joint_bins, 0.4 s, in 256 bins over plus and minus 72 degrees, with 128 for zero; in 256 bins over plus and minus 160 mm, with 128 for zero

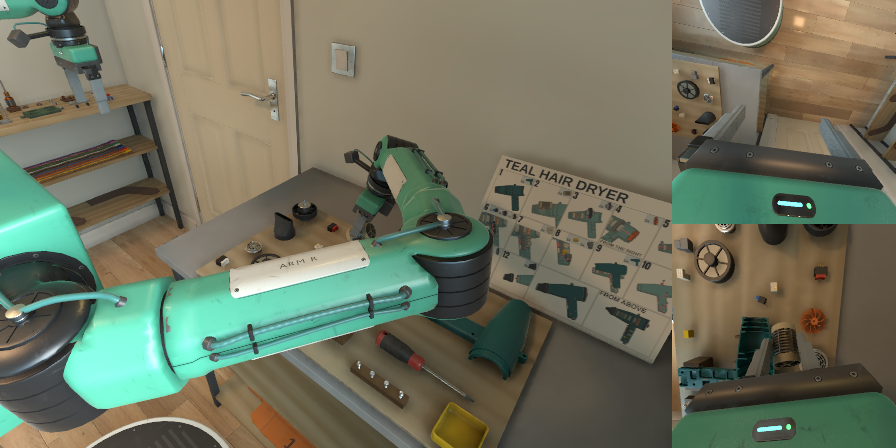R joints 97 39 -102 82 114 -73 117, 667 -182 126, -6 33 -94, 98 21 1, 37. L joints 4 122 22 122 130 -93 38, 379 373 367, 0 0 -100, 0 100 0, 110. Torso joints 571. Base. Camera 67 -594 651, 63 51 -58, 64 -77 2

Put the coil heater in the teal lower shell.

108 158 142 141 161 146 110 73 128 128 128 128 128 128 128 255 128 128 128 128
